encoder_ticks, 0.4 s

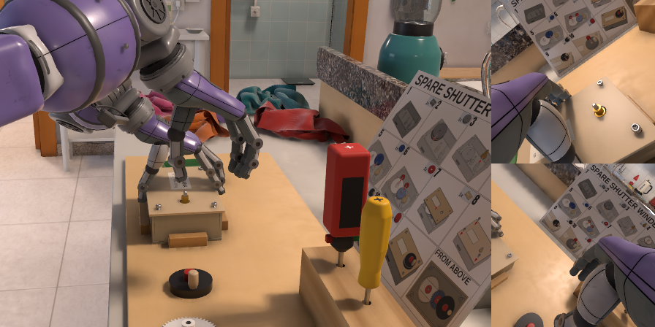R joints 125 63 -82 121 -109 72 -134, 516 -186 181, 0 0 -100, 96 27 0, 61, tips 15 9 124, 21 84 125, 4 85 125, -12 85 122. L joints 83 25 -63 122 20 -101 69, 502 18 64, 10 -2 -99, -99 1 -10, 96, tips 17 20 119, 21 -110 123, 4 -107 125, -13 -108 121. Torso joints 354. Base. Camera 414 -905 445, 19 92 -33, 98 -19 3
3465,2762,1116,3426,803,2864,522,61,15,9,124,21,84,125,4,85,125,-12,85,122,2996,2333,1328,3432,2273,899,2834,96,17,20,119,21,-110,123,4,-107,125,-13,-108,121,354,0,0,2048

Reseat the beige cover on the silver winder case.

3466,2762,1117,3426,803,2864,522,61,15,9,124,21,84,125,4,85,125,-12,84,122,3010,2339,1331,3440,2291,899,2844,96,13,13,121,21,-94,127,4,-97,126,-13,-105,122,354,0,0,2048
